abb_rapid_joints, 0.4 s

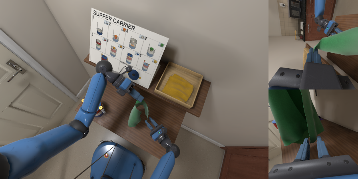R joints 9 -6 85 75 -69 85, 479 -77 173, 45 84 -31, 88 -47 0, 25. L joints -1 20 106 69 -109 -152, 502 15 428, -7 -88 -46, 9 46 -88, 2. Torso joints 841. Base. Camera 293 -51 1037, 36 17 -92, 47 -88 2
T_ROB_R: MoveAbsJ [9.2,-6.2,84.9,74.9,-68.6,84.7], vmax, fine, tool0;
T_ROB_R: g_MoveTo 25.0;
T_ROB_L: MoveAbsJ [-0.6,19.9,105.8,69.0,-108.9,-151.6], vmax, fine, tool0;
T_ROB_L: g_MoveTo 1.8;
Set_torso [840.8];
Set_base [0.0,0.0,0.0];

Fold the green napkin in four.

T_ROB_R: MoveAbsJ [9.2,-6.6,85.3,74.9,-68.2,84.8], vmax, fine, tool0;
T_ROB_L: MoveAbsJ [-0.6,19.9,105.9,69.0,-108.9,-151.6], vmax, fine, tool0;
T_ROB_L: g_MoveTo 2.9;
Set_base [0.1,0.0,0.0];
